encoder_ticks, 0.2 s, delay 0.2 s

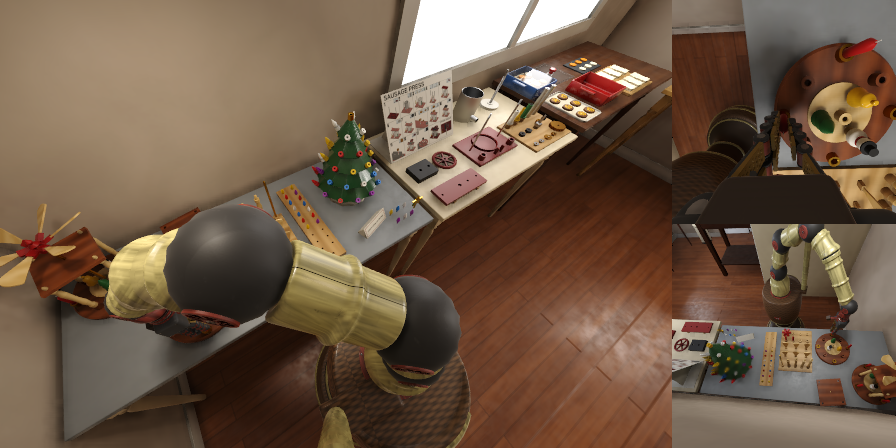R joints -59 15 33 89 0 43 -41, 323 485 823, 0 -1 -100, 98 18 -1, 11. Torso joints 112. Base. Camera 39 170 1589, 50 -21 -84, -38 -92 1
1378,2216,2428,3059,2047,2540,1580,11,112,0,0,2048

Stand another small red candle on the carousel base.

1377,2216,2428,3059,2047,2541,1580,28,112,0,0,2048
